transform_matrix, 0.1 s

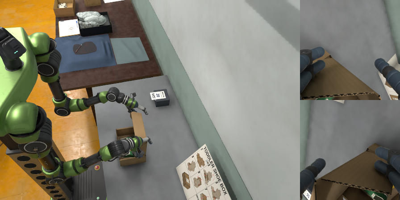R 542 -130 211, 50 11 -86, -74 -47 -49, 77, tips 0 -48 146, 12 47 147, -12 46 146. L 552 135 210, 50 -9 -86, 74 -48 48, 78, tips 0 48 145, 12 -47 146, -12 -47 147. Base. Camera 430 -758 1444, 13 62 -77, 98 -17 3
right matrix: 0.457 -0.738 0.496 0.542 -0.877 -0.468 0.111 -0.130 0.150 -0.486 -0.861 0.211; gripper: 0.077; thumb: 0.000 -0.048 0.146; index: 0.012 0.047 0.147; middle: -0.012 0.046 0.146
left matrix: 0.455 0.738 0.498 0.552 0.875 -0.476 -0.093 0.135 0.168 0.478 -0.862 0.210; gripper: 0.078; thumb: 0.000 0.048 0.145; index: 0.012 -0.047 0.146; middle: -0.012 -0.047 0.147
base: 0.000 0.000 0.000

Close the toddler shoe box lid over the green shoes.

right matrix: 0.502 -0.713 0.490 0.539 -0.863 -0.450 0.230 -0.112 0.056 -0.538 -0.841 0.215; gripper: 0.076; middle: -0.012 0.043 0.147
left matrix: 0.479 0.727 0.492 0.543 0.870 -0.469 -0.154 0.112 0.119 0.501 -0.857 0.212; gripper: 0.077; middle: -0.012 -0.044 0.147
